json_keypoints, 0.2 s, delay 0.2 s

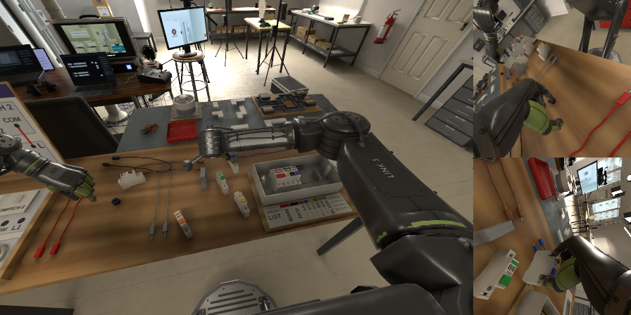R 543 -62 104, 11 -50 -86, 98 21 0, 25, tips 15 19 124, 16 73 125, 6 45 63, -10 43 56, -22 42 51. L 457 430 75, 0 1 -100, 25 97 1, 28, tips 15 -17 124, 15 -77 125, 6 -44 74, -10 -40 66, -21 -39 60. Camera 104 -10 562, 68 -11 -73, -16 -99 0
{"right": {"points": [530.3, -2.2, 207.1, 521.0, -67.0, 104.1, 565.0, -57.5, 103.9], "thumb": [15.2, 18.8, 124.3], "index": [15.9, 72.7, 125.3], "middle": [6.5, 44.9, 62.8], "ring": [-10.4, 43.2, 55.7], "little": [-22.1, 42.1, 51.2]}, "left": {"points": [456.8, 429.2, 195.3, 463.0, 453.4, 75.4, 450.9, 406.5, 75.1], "thumb": [15.4, -16.9, 124.3], "index": [15.4, -76.9, 125.3], "middle": [6.0, -43.7, 74.4], "ring": [-9.7, -40.4, 66.4], "little": [-20.9, -38.8, 60.0]}}

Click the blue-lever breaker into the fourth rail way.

{"right": {"points": [516.1, -64.4, 274.2, 510.5, -127.4, 171.1, 540.1, -122.3, 170.8], "thumb": [17.1, 43.0, 118.4], "index": [18.5, 48.8, 118.3], "middle": [6.5, 45.0, 62.7], "ring": [-10.6, 43.6, 55.4], "little": [-21.5, 41.3, 51.5]}, "left": {"points": [456.3, 429.6, 195.4, 462.6, 453.9, 75.5, 450.4, 406.8, 75.2], "thumb": [15.4, -16.8, 124.3], "index": [15.4, -77.1, 125.3], "middle": [6.0, -43.7, 74.5], "ring": [-9.7, -40.5, 66.4], "little": [-20.7, -38.8, 60.0]}}
